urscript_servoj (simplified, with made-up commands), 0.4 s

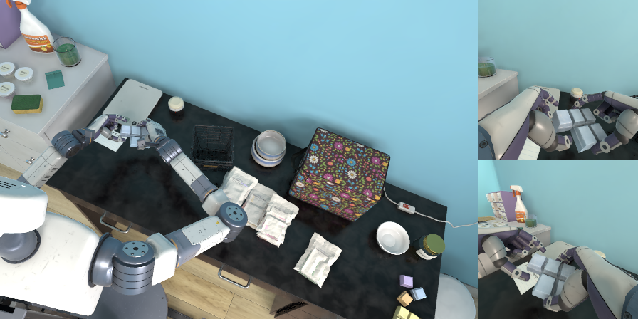R joints 49 38 -68 98 -132 28 -124, 591 -13 124, 3 65 -76, 95 22 22, 72, tips 15 3 125, 24 90 125, 7 91 125, -10 42 56, -22 42 51. L joints 18 20 -28 111 16 -52 63, 591 53 144, 30 -66 -69, -95 -24 -19, 44, tips 15 -7 124, 16 -89 126, 6 -43 75, -10 -40 66, -22 -39 60. Torso joints 749. Base. Camera -58 -425 1290, 48 1 -88, 20 -98 9
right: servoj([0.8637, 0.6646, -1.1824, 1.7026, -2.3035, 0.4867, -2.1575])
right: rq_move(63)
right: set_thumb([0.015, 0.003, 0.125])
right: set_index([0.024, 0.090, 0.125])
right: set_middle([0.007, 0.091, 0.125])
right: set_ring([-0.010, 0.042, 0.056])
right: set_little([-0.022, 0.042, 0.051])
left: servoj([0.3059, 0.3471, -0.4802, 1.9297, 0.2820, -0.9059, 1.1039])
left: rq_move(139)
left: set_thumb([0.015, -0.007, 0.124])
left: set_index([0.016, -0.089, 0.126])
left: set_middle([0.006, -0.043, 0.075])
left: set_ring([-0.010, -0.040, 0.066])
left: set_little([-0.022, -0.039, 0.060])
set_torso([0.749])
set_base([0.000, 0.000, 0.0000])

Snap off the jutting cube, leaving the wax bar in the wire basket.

right: rq_move(102)
right: set_thumb([0.017, 0.038, 0.121])
right: set_index([0.023, 0.073, 0.125])
right: set_middle([0.006, 0.074, 0.123])
left: servoj([0.3056, 0.3255, -0.4907, 1.9019, 0.2606, -0.8870, 1.1028])
left: rq_move(163)
left: set_thumb([0.015, -0.013, 0.124])
left: set_index([0.015, -0.082, 0.126])
left: set_ring([-0.010, -0.040, 0.065])
left: set_little([-0.021, -0.039, 0.060])
set_base([0.000, 0.000, 0.0002])
